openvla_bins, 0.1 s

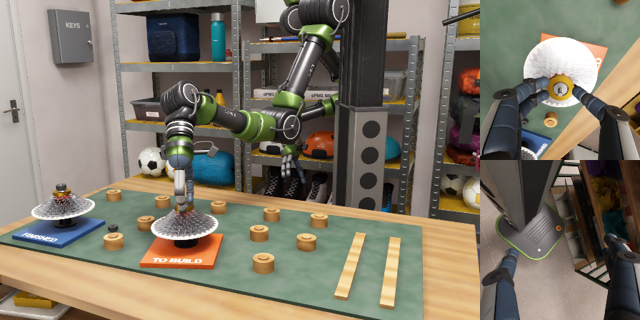R 228 72 1774, 10 93 -34, -59 -22 -77, 126, tips 0 -75 146, 12 74 147, -12 74 147. L -129 95 977, 3 97 25, 1 25 -97, 35, tips 0 27 145, 12 -25 146, -12 -24 146. Base. Camera 1352, -2 -97 -24

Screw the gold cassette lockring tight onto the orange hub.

128 128 128 128 128 128 255 128 128 128 128 128 128 128 128 128 128 128 128 129 151 134 39 128 128 128 128 128 128 128 128 128 128 128 128
